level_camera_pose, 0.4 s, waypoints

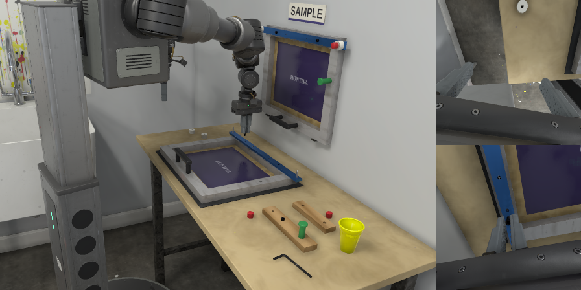R 124 522 1459, 0 100 0, -90 0 -43, 9. L -214 431 1625, 0 100 0, 11 0 -99, 110. Base. Camera 602, 1 37 93, 100 -3 0
R531630615500600500410500457009 L446608656500600500511500401110 B500500500

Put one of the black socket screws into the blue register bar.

R531631615500600500410500457000 L447608656
